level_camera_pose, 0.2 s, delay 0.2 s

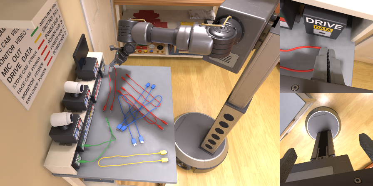R 342 412 1036, 0 100 0, 60 0 80, 110. L -200 848 929, -65 76 4, 6 0 100, 2. Base. Camera 924, -1 78 63, 100 1 0
R586603509500600500560500580110 L450712482435576504506500600002 B500500500

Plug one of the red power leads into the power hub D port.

L447725484435575504506500600000
